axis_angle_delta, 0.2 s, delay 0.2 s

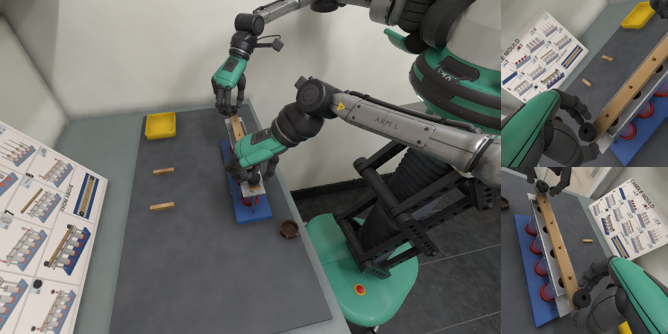R 534 -228 159, 0 0 -100, 74 68 0, 37, tips 15 21 124, 23 72 125, 7 72 125, -10 40 65, -22 39 60. L 536 51 161, 0 0 -100, -95 31 0, 37, tips 16 -21 125, 24 -72 126, 6 -73 126, -10 -41 64, -22 -39 58. Base. Camera 619 401 551, -15 -69 -71, -98 21 0

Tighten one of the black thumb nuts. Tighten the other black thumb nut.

right position: 0.1 0.0 0.0; rotation: 0.00 0.00 1.00 46.7; gripper: 3.7; thumb: 0.0 0.0 0.0; index: 0.0 0.0 0.0; ring: 0.0 0.0 0.1; little: 0.0 0.0 0.0
left position: 0.2 0.1 -0.1; rotation: 0.00 0.00 1.00 46.7; gripper: 3.6; thumb: 0.0 0.0 0.0; index: 0.0 0.1 0.0; middle: 0.0 0.0 0.0; ring: 0.0 0.0 0.1; little: 0.1 0.0 0.1
base: 0.0 0.0 0.0
